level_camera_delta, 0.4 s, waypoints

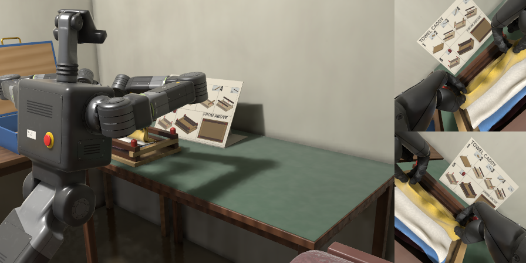R -236 469 1642, 3 100 5, 56 -6 83, 2, tips 18 42 122, 24 59 126, 8 59 125, -10 43 56, -22 41 51. L -368 466 1771, 5 100 4, -81 6 -58, 0, tips 16 -42 123, 26 -56 126, 6 -55 125, -10 -43 56, -22 -42 51. Base. Camera 1349, -1 29 96, 100 3 0

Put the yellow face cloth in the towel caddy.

R494507494501500499498t501523489i497485494m498486493r500500500l501499501 L494507494500501499500t502475488i495515494m499512494r500500500l500500500 B500500500
